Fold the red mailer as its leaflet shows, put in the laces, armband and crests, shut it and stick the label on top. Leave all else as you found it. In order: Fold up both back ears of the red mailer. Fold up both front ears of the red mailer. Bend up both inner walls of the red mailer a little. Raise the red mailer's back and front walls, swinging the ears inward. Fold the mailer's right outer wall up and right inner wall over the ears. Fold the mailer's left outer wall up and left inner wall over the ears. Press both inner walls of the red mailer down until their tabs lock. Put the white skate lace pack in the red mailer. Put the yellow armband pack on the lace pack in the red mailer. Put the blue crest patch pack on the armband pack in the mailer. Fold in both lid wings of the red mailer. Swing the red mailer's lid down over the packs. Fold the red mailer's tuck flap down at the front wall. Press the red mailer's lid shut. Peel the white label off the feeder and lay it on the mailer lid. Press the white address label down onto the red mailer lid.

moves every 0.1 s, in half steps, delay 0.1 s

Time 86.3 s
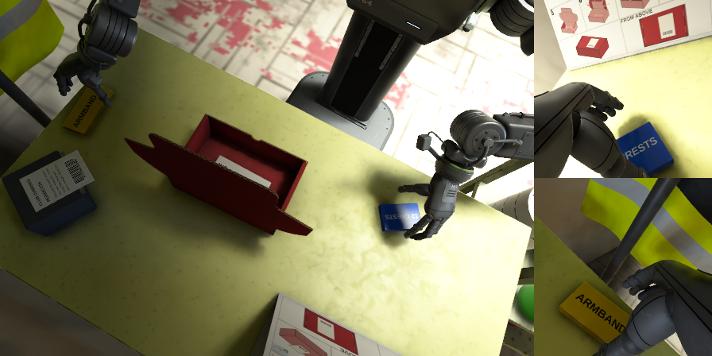C570 R415665354494598479404500527081t513492604i518587605m504586605r490587603l476585587e463607429 L585667295469595499496500600080t513509603i518413605m503412605r489412602l476413586e674620319

R496504502
hold
hold
R500528500t499505500i500496500m500497500r500499500l500498501
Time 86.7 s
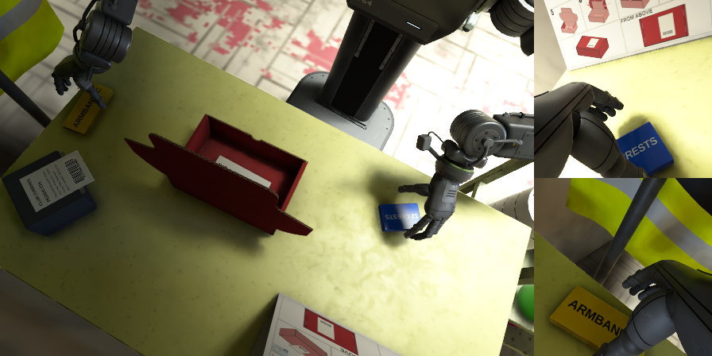C570 R413667355493597479406500534081t513492604i518587605m504586605r490587603l476585587e463608427 L585667295469595499496500600080t513509603i518413605m503412605r489412602l476413586e674620319

R500554498500502500500t499507500i500494500m500495500r500496500l500496502
R500560498i500495500m500495500
R500548500t500506500i500495500m500495500r500496500
R502528502t500506500i500494500m500495500r500496500l500498501
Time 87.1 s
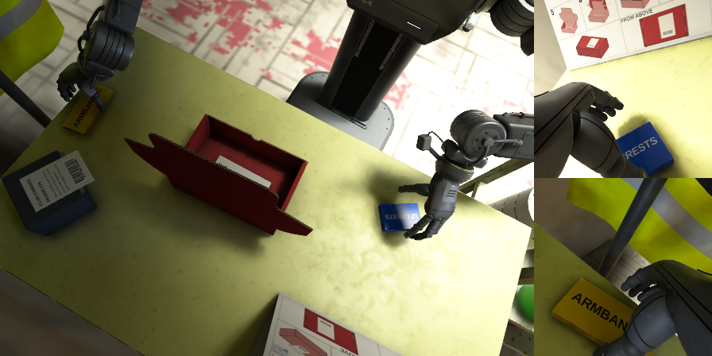C570 R413674355493598479406500534070t512498604i518581605m504582605r490583603l476582589e463610425 L585667295469595499496500600080t513509603i518413605m503412605r489412602l476413586e674620319

R502514502t500507500m500495500l500498501
R502506502t500506500i500495500m500495500r500496500l500497501
Rt500506500i500494500m500495500r500496500l500496502
Rt500506500m500495500
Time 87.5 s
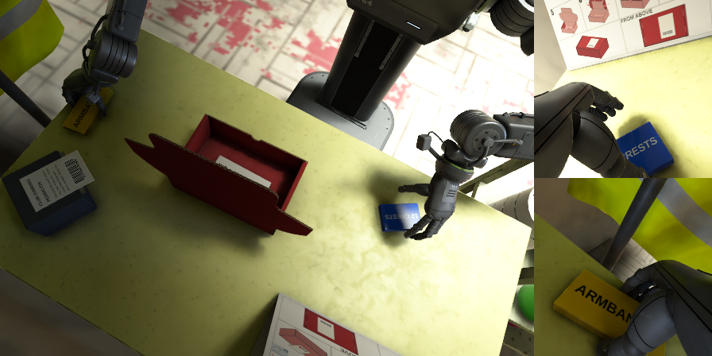C570 R413677355492597479406500535058t512505604i517575605m504576605r490580603l476580590e463612424 L585667295469595499496500600080t513509603i518413605m503412605r489412602l476413586e674620319

Rt500501500i500499500m500495500r500496500l500494501
Rm500495500r500496500l501493501
Rr500496500l500494500
Rt500505500i500497500m499500500r500493500l500496500
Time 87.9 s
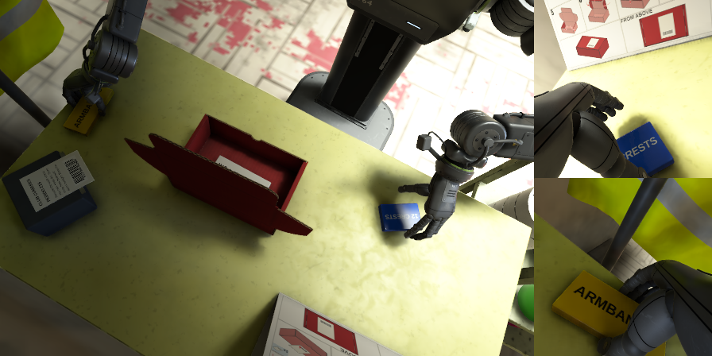C570 R413677355492598479406500535053t512507604i518573605m504573605r490576602l477573592e463612424 L585667295469595499496500600080t513509603i518413605m503412605r489412602l476413586e674620319

Rt500512500i500494500m500499500r500493500l500499500
R502492502t501518499i500492500m500498500r499495500l500499500
R502478502i500492500m500496500r499498500l501498500
R514454497498492500500t500517498i500491500m500495500r500501500
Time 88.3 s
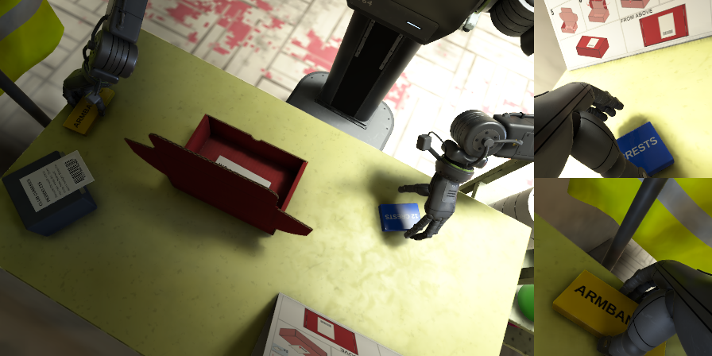C570 R413677355492598479406500534051t513509605i517572605m504572605r490571602l476571591e463612424 L585667295469595499496500600080t513509603i518413605m503412605r489412602l476413586e674620319

R535432488498478502500t499516498i500490500
R564424477498466504500l500498500e497470532
R587432469499458506500r500498500e499470532
R605444461499454508500e500472524
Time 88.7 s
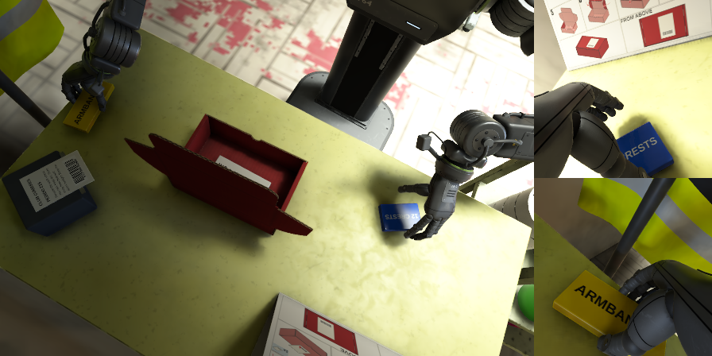C570 R417669353493597478403499526050t513509605i518571606m504572605r490572602l477570591e463609429 L585667295469595499496500600080t513509603i518413605m503412605r489412602l476413586e674620319

R616454458499452506500
R624458453499452506500
R626462453500454504500
R628464451500454504500
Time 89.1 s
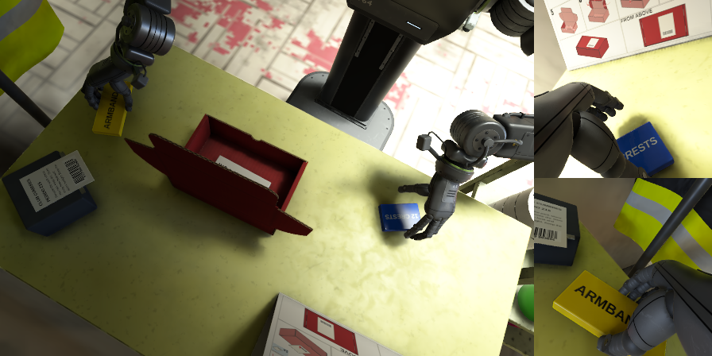C570 R435660346495597476400495500050t513509605i517571606m504571605r490571602l477570591e463605432 L585667295469595499496500600080t513509603i518413605m503412605r489412602l476413586e674620319

R628466451502454502500t498516498i500491499l501497501e504478476
R629470449502454500500
R627474447502454500500
R627478445502454500500l501499500
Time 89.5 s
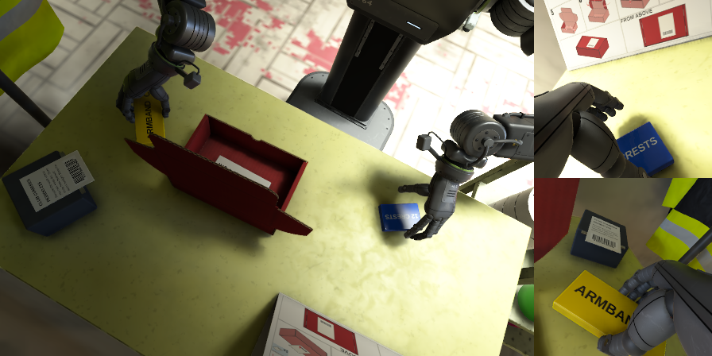C570 R456655338499597476404493475050t513509605i518571605m504571605r490571602l477570592e463602429 L585667295469595499496500600080t513509603i518413605m503412605r489412602l476413586e674620319

R625484443502454498500e512482440
R625492441504454498500e515486432
R620500438504452496500e519488428
R614518434503452494500e521498426
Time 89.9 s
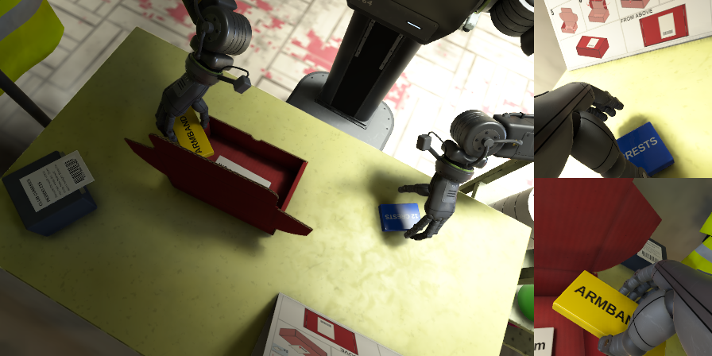C570 R476652329506597478413494451050t512509605i518571605m504571605r490571602l477570592e465599420 L585667295469595499496500600080t513509603i518413605m503412605r489412602l476413586e674620319

R606536433503452494500
R587564441503456494500
R563592451503462494500
R539596468501472494500
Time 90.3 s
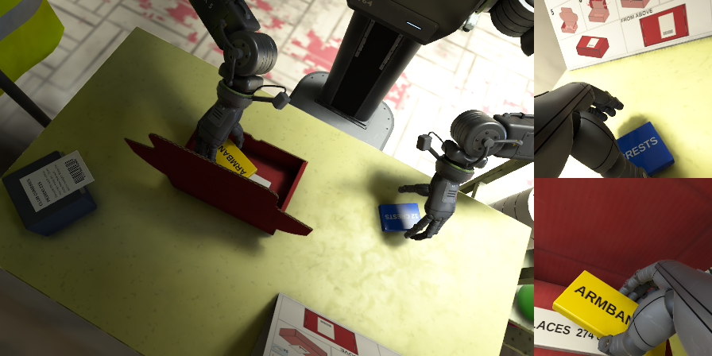C570 R494657318513598484429498429050t512509605i518571605m504571605r490571602l477570592e469600408 L586667295469595499496500600080t513509603i518413605m503412605r489412602l476413586e674620319

R520578484e506540477
R508552495e505526485
R502530500
R500516502
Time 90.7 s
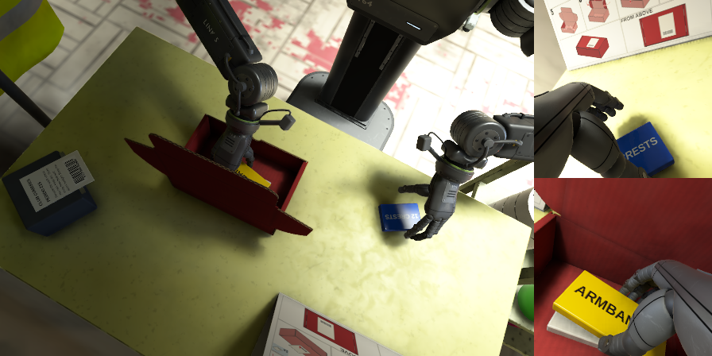C570 R500671314518597487438500421050t512509605i518571605m504571605r490571602l477570592e470607402 L586667295469595499496500600080t513509603i518413605m503412605r489412602l476413586e674620319

hold
Rl499498500
hold
hold
Rl501497501
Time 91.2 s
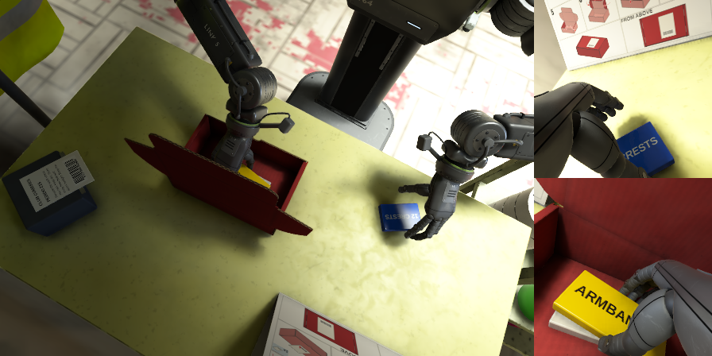C570 R500673314518597486439500421050t512509605i518571605m504571605r490571602l477570592e470608402 L586667295469595499496500600080t513509603i518413605m503412605r489412602l476413586e674620319

hold
R498500502
Rt498516498l500499500
R498500502
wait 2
Rt499508499i500496500m500498499r500499500l500499500 L502528502t500491501i500507501m500505500r500505500l500503502
Rt501500500i500499500m500499500r500499500l500500501 L506554501
Rt500499500i500501500m500501500r500501500l500501500 L506560501i500506500m500505500r500505500l500503502
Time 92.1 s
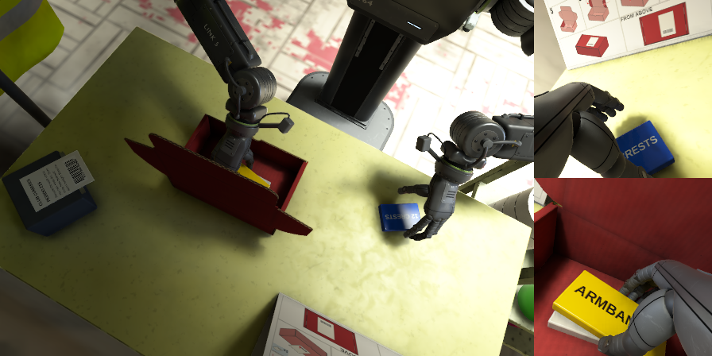C570 R499673314518597486438500421051t512508605i518571605m504571605r490571602l477570592e470608402 L586669295469595499496500600076t513505604i518417606m503415605r489414602l476415587e674620319

Rt500499500i500502500m500502500r500502500l500502500 L504548502t500495500i500504500m500505500r500505500l501503502
Rt499499500i500503500m500503500r500503500l500503500 L502528502t500495500i500504500m500505500r500505500l501504502
Rt499498500i500503500m500503500r500504500l500503500 L500516502t500495500i500504500m500505500r500505500l500504502
Rt500491500i500507500m500508500r500508500l500507498 Lt500495500i500504500m500505500r500505500l500503501
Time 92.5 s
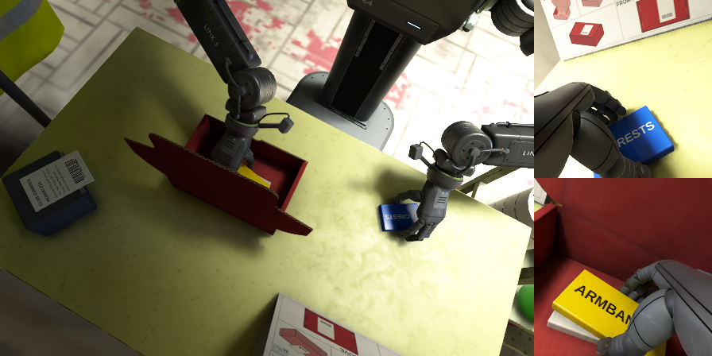C570 R499673314518597486438500421055t512506605i518574605m503574605r490574602l476574592e470608402 L586677295469595499496500600063t513497605i518423606m503421605r490421602l477419589e674623320

Rt500492500m500506500r500506500l500507497 Lt500495500i500504500m500505500r500505500l500504502
R500498502t500495500 Lt500495500i500504500m500505500r500505500
Rt500499500 Lt500501500i500499500m500505500r500505500l500507501
Lt500499500i500500499m501500500r500507500
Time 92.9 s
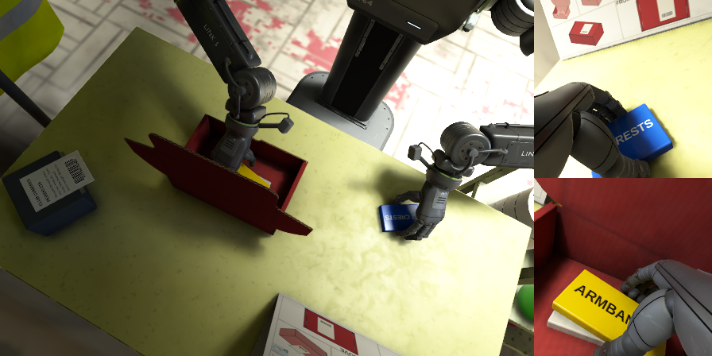C570 R499673314518597486438500421069t512498605i518580605m503580605r490580602l477579590e470608402 L586677295469595498496500600055t513494604i518426605m503426605r490424602l477423591e674623320

Lt500493500i500503500m500501500
Lt500485499i500506500m500502500r500504500
Lt500483499i500508501m500504500l500501500
R500492502 L500492502t500485499l500502501
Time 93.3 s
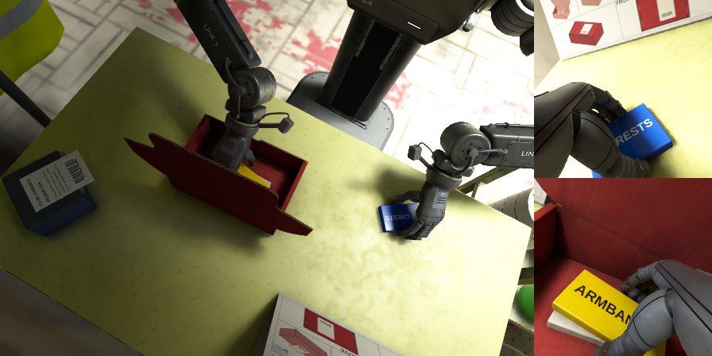C570 R499673314518597486438500421069t512499605i518580605m503580605r489580602l477578590e470608402 L586677295469595498496500600054t513493605i518426605m503426605r490427602l476428591e674623320

R500482502500498500500 L500478502t500484499i500509500m500506500r500503500l501503501
R500464502 L484454504
R500448502 L456432506496504500500m500505499r500503500l501501500
R500438502 L423422514494508501500t499484498e431464453
